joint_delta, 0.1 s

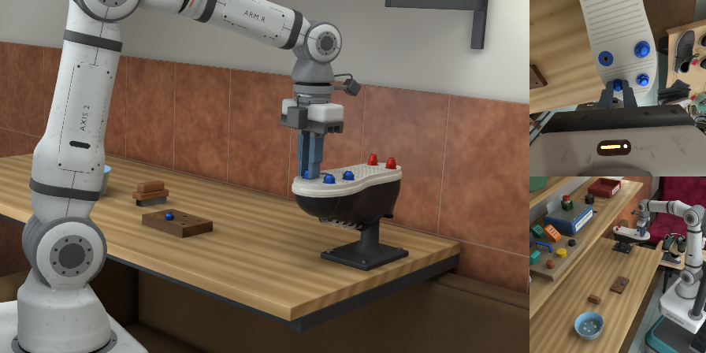R joints 7 4 104 0 73 165, 485 -49 189, 0 0 -100, 14 -99 0, 16. Torso joints 321. Base. Camera -330 -1206 478, 52 83 -21, 85 -52 4

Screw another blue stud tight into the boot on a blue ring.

R499501499496503497515 B500500500
